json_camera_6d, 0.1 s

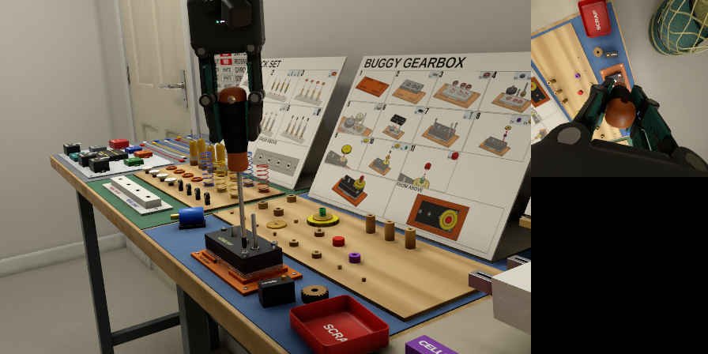R -36 -64 644, 6 97 24, -99 4 10, 30. Camera 291, -6 -97 -24
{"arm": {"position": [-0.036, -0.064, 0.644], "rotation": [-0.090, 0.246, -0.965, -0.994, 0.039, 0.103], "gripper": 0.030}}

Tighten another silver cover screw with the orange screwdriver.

{"arm": {"position": [-0.036, -0.064, 0.644], "rotation": [0.356, 0.204, -0.912, -0.933, 0.142, -0.332], "gripper": 0.021}}
